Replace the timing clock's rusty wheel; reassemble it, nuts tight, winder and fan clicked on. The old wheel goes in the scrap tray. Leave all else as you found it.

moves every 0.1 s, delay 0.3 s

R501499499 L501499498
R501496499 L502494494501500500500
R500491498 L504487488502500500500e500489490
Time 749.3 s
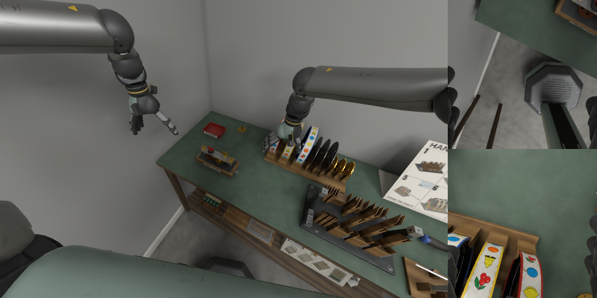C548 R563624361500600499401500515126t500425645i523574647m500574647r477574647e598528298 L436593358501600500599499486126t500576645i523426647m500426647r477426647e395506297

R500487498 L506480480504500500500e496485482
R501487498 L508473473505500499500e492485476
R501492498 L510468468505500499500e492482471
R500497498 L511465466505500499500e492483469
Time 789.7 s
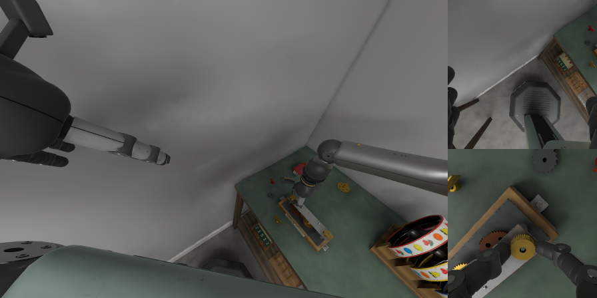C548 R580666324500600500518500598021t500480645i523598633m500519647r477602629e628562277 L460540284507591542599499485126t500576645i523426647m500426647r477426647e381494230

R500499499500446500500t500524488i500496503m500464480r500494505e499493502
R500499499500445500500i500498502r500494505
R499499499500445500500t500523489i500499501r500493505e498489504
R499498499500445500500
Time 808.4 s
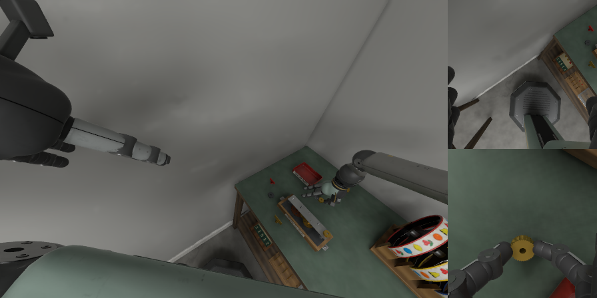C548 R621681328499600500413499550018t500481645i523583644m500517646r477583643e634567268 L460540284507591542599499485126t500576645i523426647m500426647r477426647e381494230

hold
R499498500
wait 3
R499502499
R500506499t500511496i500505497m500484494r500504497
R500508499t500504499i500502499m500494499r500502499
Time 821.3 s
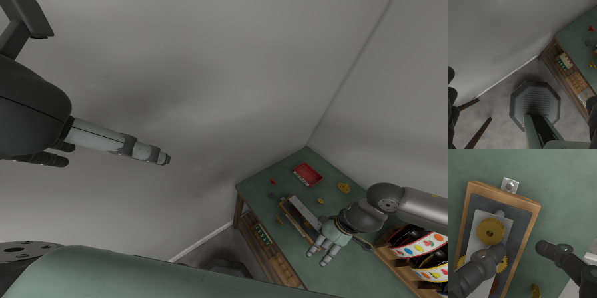C548 R594665282499600500441500420028t500475645i523588640m500521645r477589639e646561239 L460540284507591542599499485126t500576645i523426647m500426647r477426647e382494231

R519501501t500496501
R514500508t500495502
R507500514t500494502
R498499518t500493502
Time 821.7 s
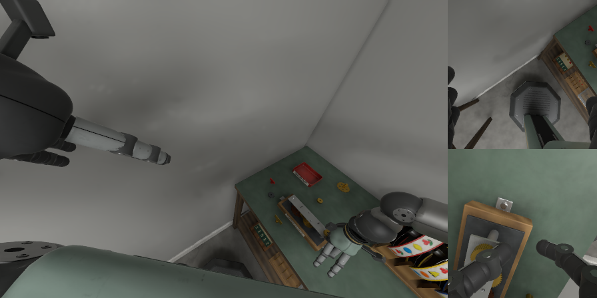C548 R600665278499600500441499419023t500481643i523594636m500522646r477594636e646560231 L460540284507591542599499485126t500576645i523426647m500426647r477426647e381494231

R492499519
R492497519t500494501
R496497513t500499500
R500497506t500501500
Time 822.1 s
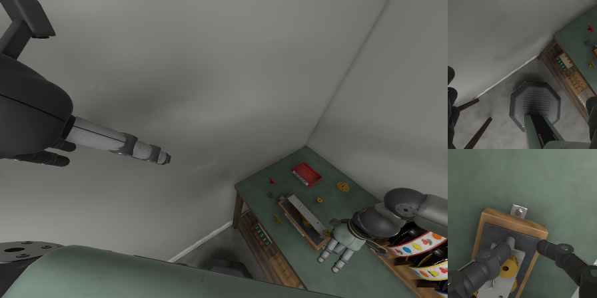C548 R602666283500600499440499420028t500476645i523594636m500522646r477594636e645560235 L460540284506591542599500485126t500576645i523426647m500426647r477426647e381494231

Rt500503499i500504497r500504498
Ri500506495r500505496
R500500499i500507495r500506495
Ri500505496m500501500r500504497
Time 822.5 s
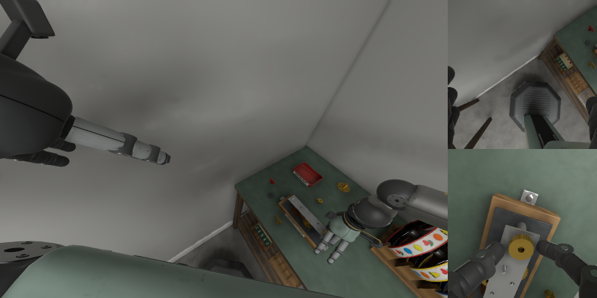C548 R602665287499600500440499420031t500473645i523594636m500522646r477594636e646560237 L460540284507591542599499486126t500576645i523426647m500426647r477426647e381494230

Rt500501500i500504497
hold
R499500499r500503497
R499500499
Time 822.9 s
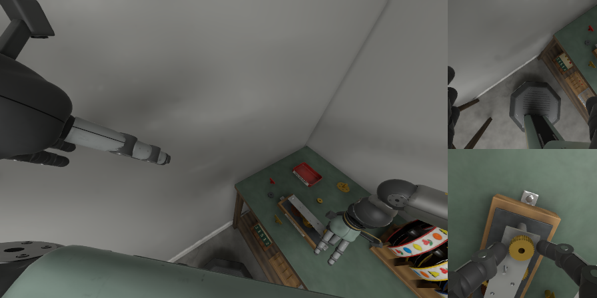C548 R602665287499600500441499420029t500475645i523601631m500522646r477597634e645560238 L460540284507591542599500485126t500576645i523426647m500426647r477426647e381494231

hold
hold
hold
R489500498
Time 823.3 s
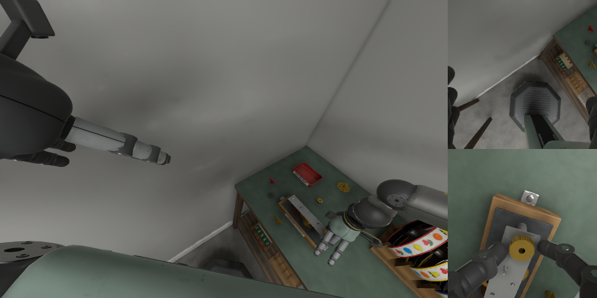C548 R602665287499600500441499420029t500476645i523603629m500523646r477602629e645560238 L460540284507591542599500485126t500576645i523426647m500426647r477426647e381494231

R479500496
R479500493
R484499489
R493499485
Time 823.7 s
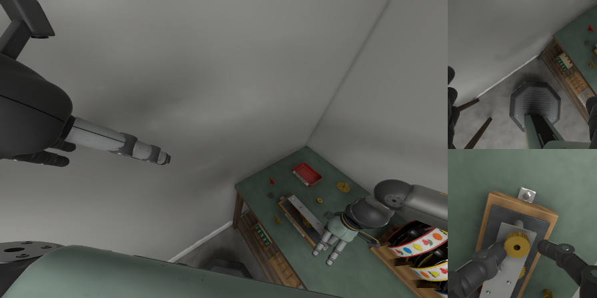C548 R598666287499600500441500420031t500474645i523602629m500523646r477603629e645561240 L460540284507591542599500485126t500576645i523426647m500426647r477426647e381494231

R500499482t500503499
R509500482t500503500
R517500483
R522501491
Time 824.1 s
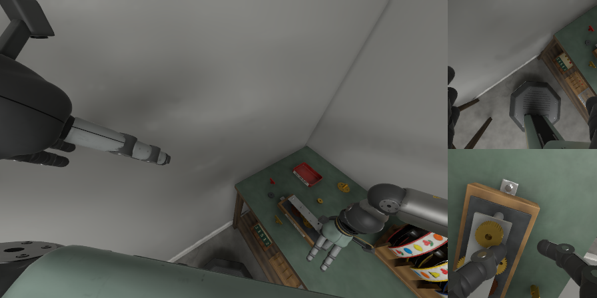C548 R594665282499600500441499419030t500475645i523602629m500523646r477603629e645562239 L460540284507591542599499485126t500576645i523426647m500426647r477426647e381494230

R521501499t500495501
R515501508t500494502
R508500515t500493502
R498499517t500494501
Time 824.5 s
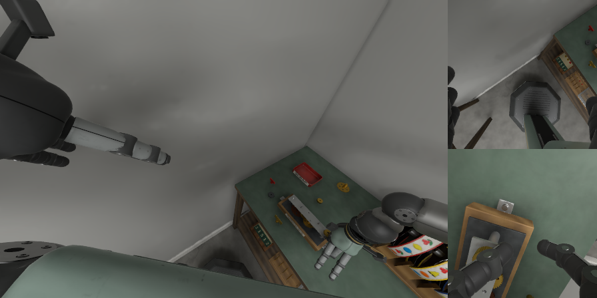C548 R600665278499600500441499419024t500481644i523602629m500523646r477603629e646560231 L460540284507591542599499485126t500576645i523426647m500426647r477426647e381494232

R492498518t500494501e498499521
R492497517t500495501
R497497511
R501498504t500501500
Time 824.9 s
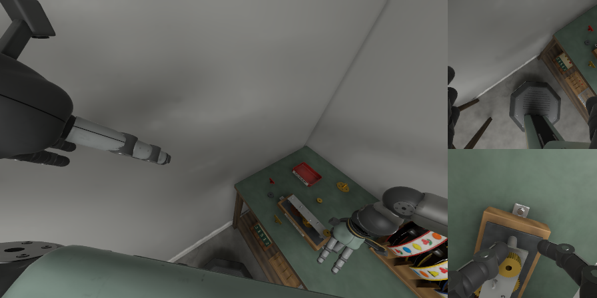C548 R602666284499600500440499420032t500473646i523602629m500523646r477603629e645560236 L460540284506591542599500485126t500576645i523426647m500426647r477426647e380494231

Rt500503499
R501499499
Rt500503499
hold
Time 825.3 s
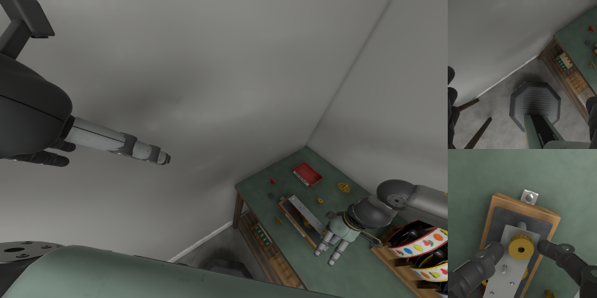C548 R602665287499600500440499420032t500473646i523602629m500523646r477603629e646560237 L460540284507591542599499485126t500576645i523426647m500426647r477426647e381494231

hold
Rt500503500m500497500
Rt500505500m500495500
R500498499
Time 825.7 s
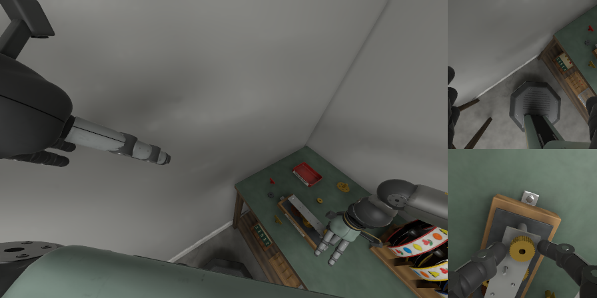C548 R602665287499600500441499420030t500475645i523602629m500523646r477603629e645560238 L460540284507591542599500485126t500576645i523426647m500426647r477426647e381493231

R500498499500496500500t500505500m500495500
R500499499500477500500t500505500m500499500
R499499499500457500500t500503499m500495498r500499501
R499498499501447500500t500507497i500497502m500487495r500495504
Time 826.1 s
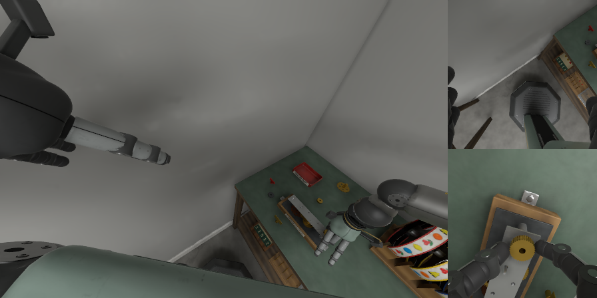C548 R602665287499600500442499418023t500479645i523602629m500519647r477603629e645560238 L460540284507591542599500485126t500576645i523426647m500426647r477426647e381494231

R499498499501449500500t500512495i500494505m500479491r500494505
R499497499500468500500t500513495i500492507m500478491r500494505
R499495500500489500500t500514495i500493505m500478491r500494505
R499495500t500515494i500495503m500479491r500494505
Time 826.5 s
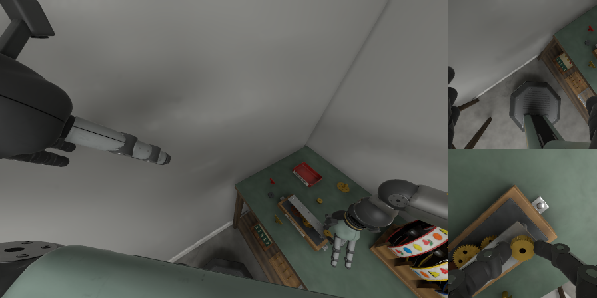C548 R602665287499600500508500400018t500481644i523598633m500517646r477599632e645560237 L460540284507591542599500485126t500576645i523426647m500426647r477426647e381494231

Ri500496503r500493505
Ri500494504r500493504
Ri500493504r500493504
Rt500511496i500497501m500484493r500496502
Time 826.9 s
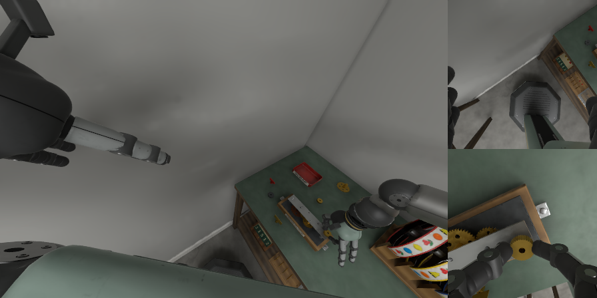C548 R602664287499600500518500402018t500481645i523591639m500517646r477593637e645560237 L460540284507591542599500485126t500576645i523426647m500426647r477426647e381493231

R499498500t500504499i500503498m500494498r500502499
R499500500500503499500t500499500i500506497m500501500r500504498
R499499499500522499500i500504498
R499499499500542500500t500499500e500498501
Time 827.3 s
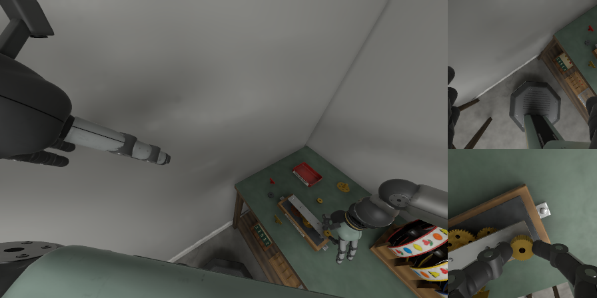C548 R602665287499600500518500402018t500481645i523586641m500517646r477587641e645560237 L460540284507591542599500485126t500576645i523426647m500426647r477426647e381494231

R499500499500550500500t500499500m500500499
R499500499500552500500t500497500m500502500
R499500499500553500500t500493500i500504497m500505500r500504497
R499499499500554500500t500493500i500508494m500505500r500508494
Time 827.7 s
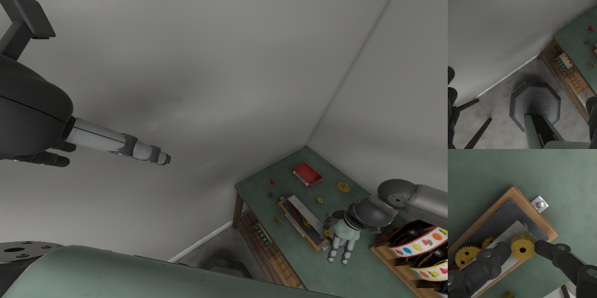C548 R602665287499600500468500405023t500480645i523590639m500520647r477591639e645560238 L460541284507591542599500485126t500576645i523426647m500426647r477426647e381494231

R500499499500554500500t500496500i500508494m500504500r500509493
R500499499500554500500t500499500i500508493m500501500r500508494e500500500
R499500499500553500500i500506495r500505496
R499499499500552500500r500503497
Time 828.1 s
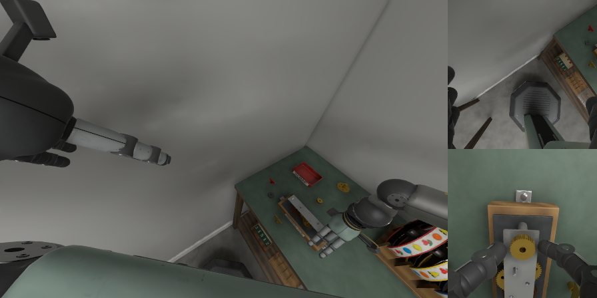C548 R602665287499600500410499457033t500473645i523596635m500524647r477597634e645561237 L460541284507591542599500485126t500576645i523426647m500426647r477426647e381494231

R499499498500553500500
R499499499500553500500t500502500i500501499m500498500r500501499e500499501
R499500499500553500500t500505500m500495500
R500499500500548500500t500505500m500495500
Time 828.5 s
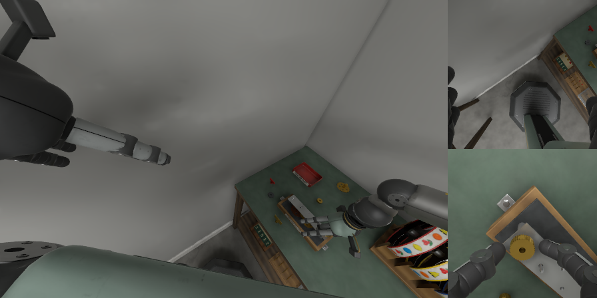C548 R602665287499600500403499524033t500474645i523602630m500524647r477601631e645561237 L460540284507591542599499485126t500576645i523426647m500426647r477426647e381494231

R500499499500532500500t500505500m500495500
Rt500505500m500495500
Rt500505500m500495500
R499500499500500500500t500503499m500495498
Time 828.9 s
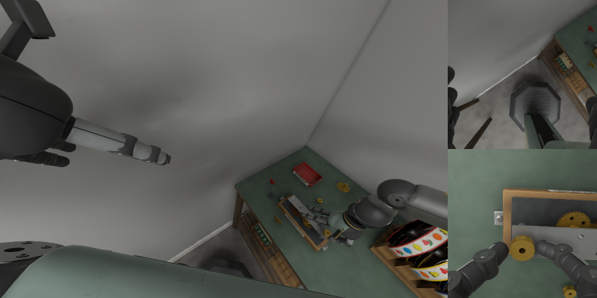C548 R602665287499600500446500584024t500478645i523601631m500520647r477600631e645561237 L460540284507591542599500485126t500576645i523426647m500426647r477426647e381494231

Rt500508497i500499501m500487495r500499500
R499499499500496500500t500513494i500496504m500479490r500496503
R499499499500478500500t500514494i500493506m500478490r500493505
R499499499500458500500t500514494i500492506m500478490r500494504
R499498499500448500500t500514495i500494505m500478491r500497502e500496503
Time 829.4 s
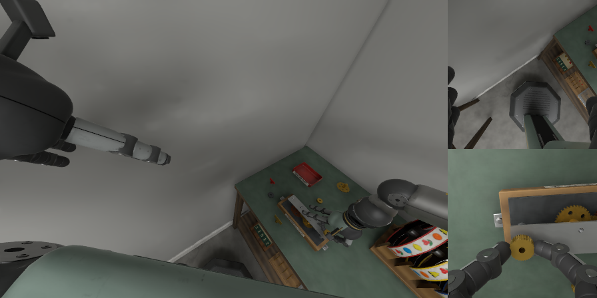C548 R602665287499600500448500585020t500480645i523601631m500518647r477600631e645561237 L460540284507591542599500485126t500576645i523426647m500426647r477426647e381494231

R499498499500448500500i500494504r500499500
R499498499500448500500i500494504r500501499
R499499499500447500500
R499499499501446500500i500495503r500503498
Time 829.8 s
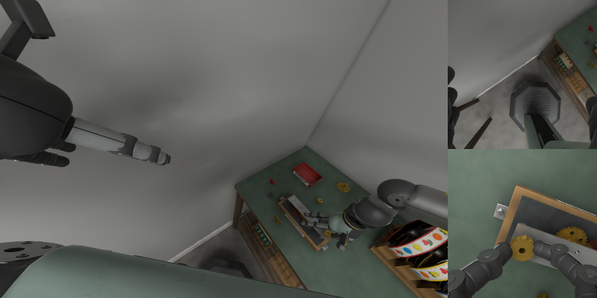C548 R602665287499600500408499539018t500481644i523592638m500517646r477588641e645560238 L460540284507591542599500485126t500576645i523426647m500426647r477426647e381494231

R500499499501448500500
R500499499500448500500
R499499499500448500500i500497501
R499498500500447500500e500498502
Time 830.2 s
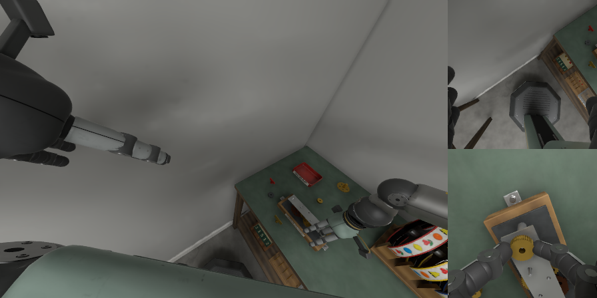C548 R602665287499600500408499462018t500481644i523587641m500517646r477585643e645560237 L460540284507591542599500485126t500576645i523426647m500426647r477426647e381493231

R499498500501446500500i500497501
R500499499501446500500i500496502
R500499499500451499500i500495502
R499497499500469499500
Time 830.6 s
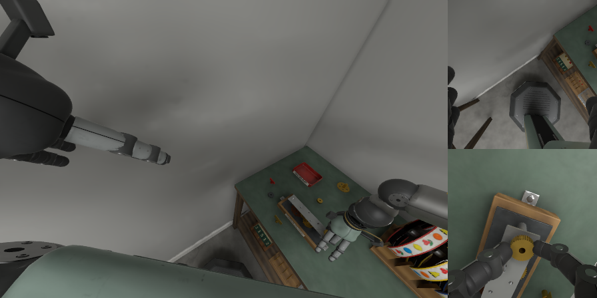C548 R602664287499600500462499408018t500481644i523583643m500517646r477585642e645560237 L460540284507591542599500485126t500576645i523426647m500426647r477426647e381494231

R499496499
hold
R499499499500500500500
R499499499
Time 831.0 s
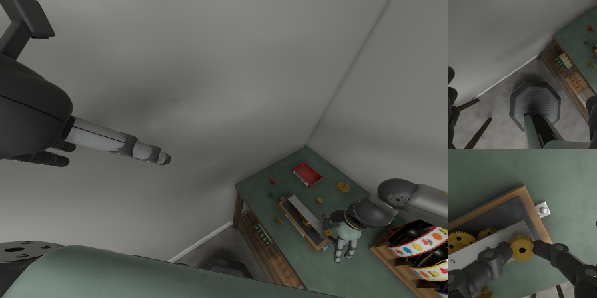C548 R602664287499600500518500402018t500481644i523578645m500517646r477585642e645560237 L460540284507591542599500485126t500576645i523426647m500426647r477426647e381494231

hold
hold
hold
hold
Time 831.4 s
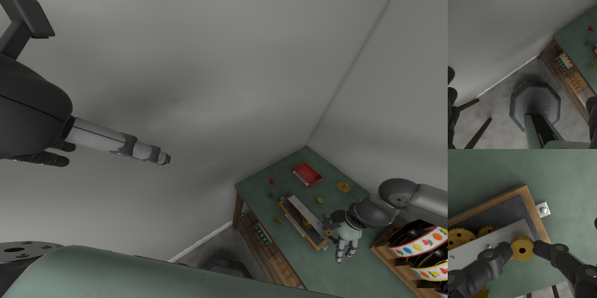C548 R602664287499600500518500402018t500481644i523577645m500517646r477586642e645560237 L460540284507591542599500485126t500576645i523426647m500426647r477426647e381494231

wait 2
R501492499500504500500
R503486500500509500500
R510486504500519500500
R518488508500529500500e501494495
R527492512500540500500e501494495
R534496515500549500500e501496495
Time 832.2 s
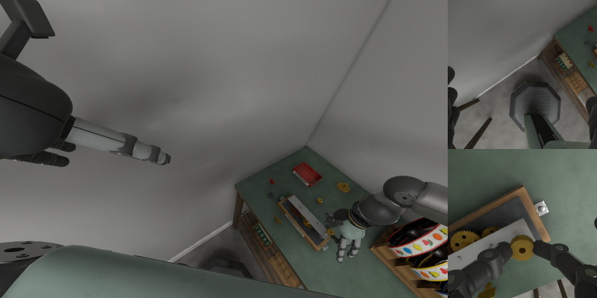C548 R603660287499600500508500400018t500481644i523577645m500517646r477586642e646559235 L460540284507591542599500485126t500576645i523426647m500426647r477426647e381494231

R537501516500552500500
R536506516500552500500
R534513514500552499500
R531518513500553499500
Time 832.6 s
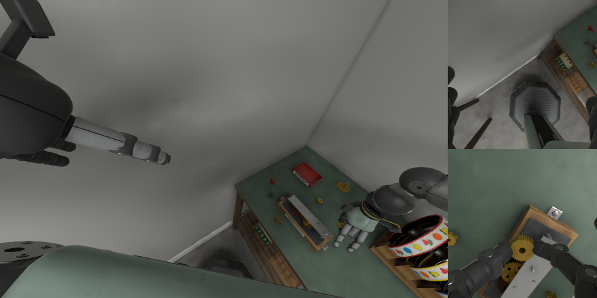C548 R616658293499600500447499415018t500481644i523578645m500517646r477586642e646557233 L460540284507591542599499485126t500576645i523426647m500426647r477426647e381494231

R526524511500552500500
R521529509500550500500
R513530506500545499500e497508514
R507527503501539499500e497508513
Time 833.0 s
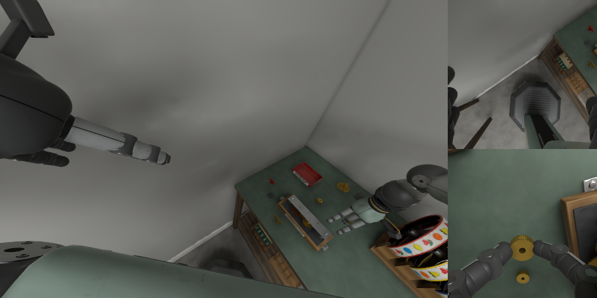C548 R632666301498600500401498487018t500481644i523578645m500517646r477586642e645560237 L460540284507591542599500485126t500576645i523426647m500426647r477426647e381494231

R503521501501528499500
R500515499500517499500
R499507499500508500500
hold
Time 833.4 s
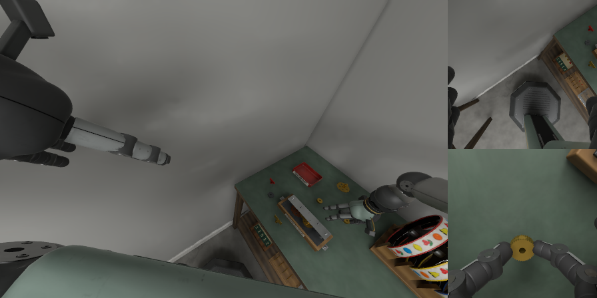C548 R636679302499600500410499543018t500481644i523578645m500517646r477586642e644564242 L460540284507591542599500485126t500576645i523426647m500426647r477426647e381494231

R499499499501500500500
hold
hold
R499503500
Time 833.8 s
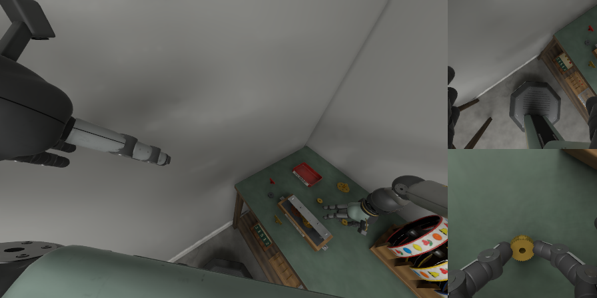C548 R636681303499600500413499549018t500481644i523578645m500517646r477586642e644565243 L460540284507591542599500485126t500576645i523426647m500426647r477426647e381494231

R499507500t500510496m500483493r500502499
R499507500t500504499m500494498r500501500
R500505499t500499500m500501500
Rr500499500
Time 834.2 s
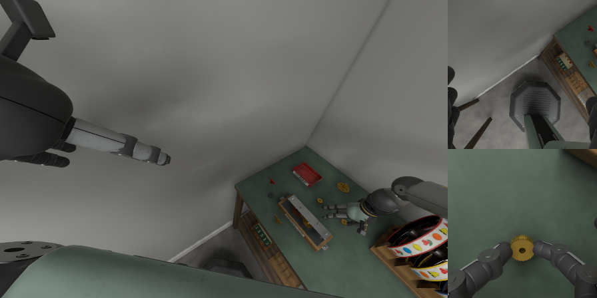C548 R636683303499600500413499549018t500481644i523578645m500517646r477586642e643566244 L460540284507591542599500485126t500576645i523426647m500426647r477426647e381494231

R499500499t500499500
Rt500499500m500500499
Rt500497500i500502499m500503500r500504498
Rt500492500i500509495m500507500r500506496
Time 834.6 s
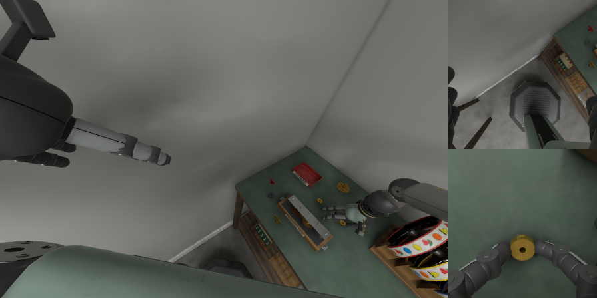C548 R636684303499600500413499549022t500480645i523578645m500519647r477583644e643566244 L460540284507591542599500485126t500576645i523426647m500426647r477426647e381494231

Ri500517491m500507500r500512492
Rt500495500i500517490m500505500r500516489
Ri500513492m500502500
R499496499i500510492r500510493
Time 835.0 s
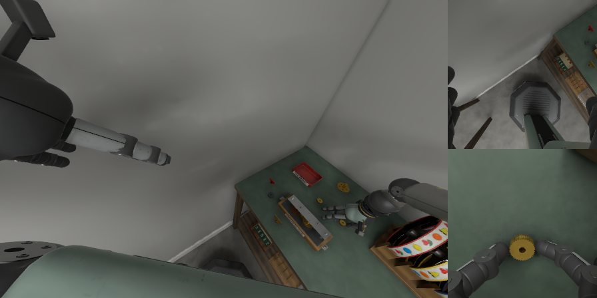C548 R636685303499600500413499549032t500474645i523585641m500524646r477584643e643566244 L460540284507591542599500485126t500576645i523426647m500426647r477426647e381494231

R499491499
R499489500r500504496
R499493500i500504496r500505495
Ri500503498
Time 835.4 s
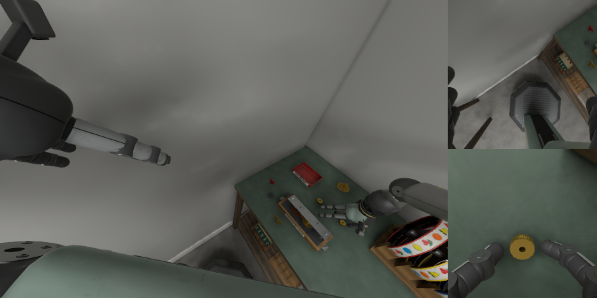C548 R636683303499600500413499549036t500472645i523599632m500526646r477597634e643566243 L460540284507591542599500485126t500576645i523426647m500426647r477426647e381494231

Rr500504497
Ri500504496
Rt500498501i500502499m500502501r500500501
Rt500488504i500495504m500512503r500492506
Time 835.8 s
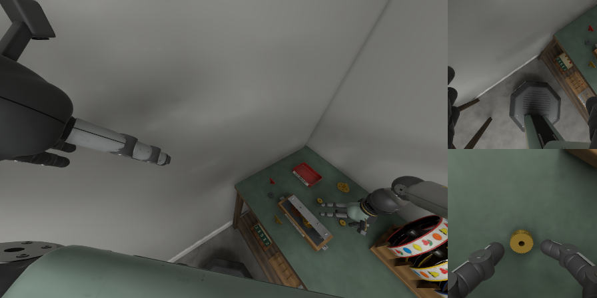C548 R636682303499600500413499549036t500472645i523600631m500526646r477602629e644565243 L460540284507591542599500485126t500576645i523426647m500426647r477426647e381494231

Rt500470505i500484512m500524504r500483513
Rt500459501i500476516m500539501r500476515
Rt500461496i500482510m500537497r500478512
Rt500474495i500491504m500526496
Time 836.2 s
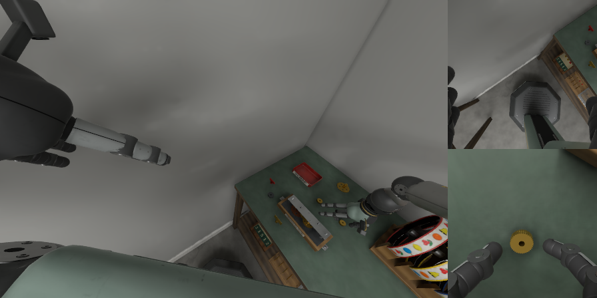C548 R636682303499600500413499549055t500463648i523595635m500536649r477596634e644565243 L460540284507591542599500485126t500576645i523426647m500426647r477426647e381494231

Rt500486496i500499499
hold
R499498499i500505497
R497494499500498500500t500502500i500498498m500497500r500496501
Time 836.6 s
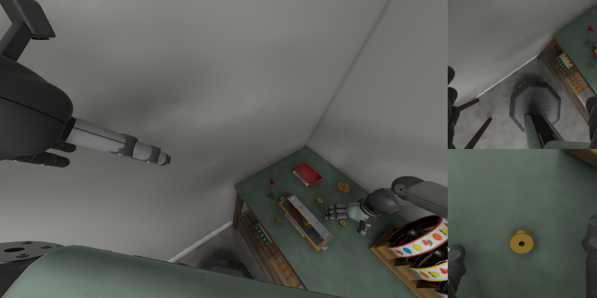C548 R636682303499600500413499549126t500427646i523573649m500572647r477575646e644565243 L460540284507591542599500485126t500576645i523426647m500426647r477426647e381494231

R494485500500493500500t500506500i500495498m500494500r500492501
R486477501500486500500t500509500i500491498m500491500r500490501
R476473501500480501500t500510499i500493497m500490499r500489499
R467473501500476501500t500509499i500493498m500490499r500490499
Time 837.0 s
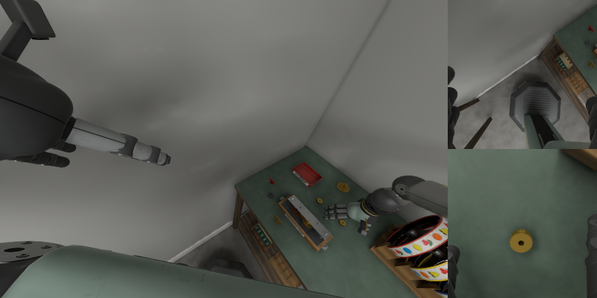C548 R635679303499600500411499545125t500427646i523569649m500570647r477571647e644564242 L460540284507591542599500485126t500576645i523426647m500426647r477426647e381494231

R459472503501473501500t500508499i500492499m500490499r500490499
R456475503500473501500t500506500i500491500m500490500r500490500
R453478503499472502500t500506500i500490500m500489500r500489500e497494517
R455482503499473502500t500507500i500489500m500488500r500489500e496494520
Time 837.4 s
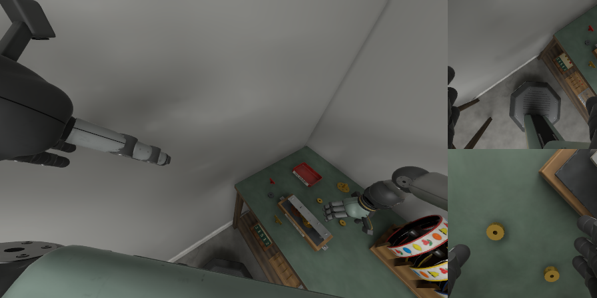C548 R622667304497600501401497512102t500438645i523559646m500558646r477558646e644561241 L460540284507591542599500485126t500576645i523426647m500426647r477426647e381494231

R459485502500476501500t500508500i500488500m500488500r500488500e495496520
R463490502500479501500t500509499i500488500m500488500r500488500
R468495501500482501500t500509499i500488500m500494500r500489500
R475500501499486501500t500509500i500495500m500495500r500495500
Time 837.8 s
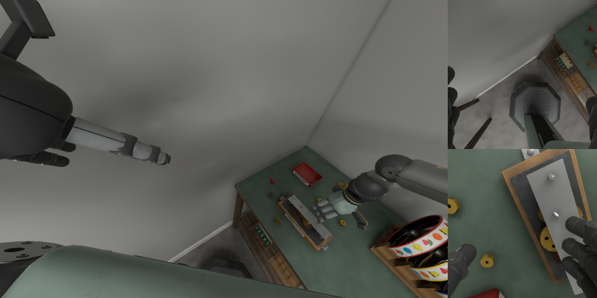C548 R603659305496600499404496473082t500445645i523547646m500545646r477545646e643559249 L460540284507591542599500486126t500576645i523426647m500426647r477426647e381493231

R484504501499490501500t500510500i500495500m500496500r500496500
R490506500500493501500t500510500i500497500m500496500
Rt500501500i500499500m500499500r500499500
Rt500503500i500496500m500496500r500497500
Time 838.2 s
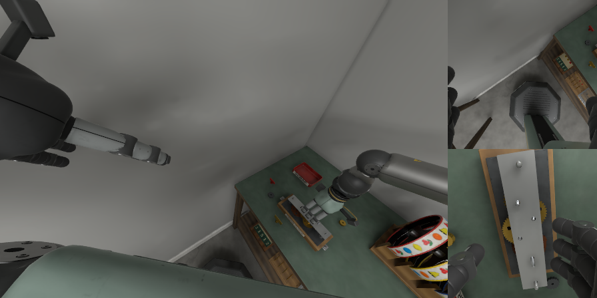C548 R593659306495600497413494452065t500454645i523538647m500537646r477536646e640560256 L460540284507591542599500485126t500576645i523426647m500426647r477426647e381494231

Rt500501500i500499500m500499500r500499500
Rt500505500i500499500
Rt500505500r500501500
Rt500506500i500497500m500497500r500498500
